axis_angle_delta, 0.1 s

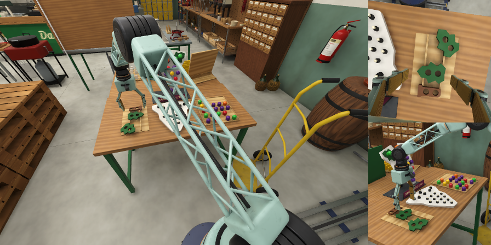R 967 367 928, -2 -1 -100, 0 100 -1, 141. Camera 60 191 1591, 69 -17 -70, -23 -97 0

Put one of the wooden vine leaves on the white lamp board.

position: 0.4 0.4 -1.0; rotation: 0.61 -0.79 0.06 1.2
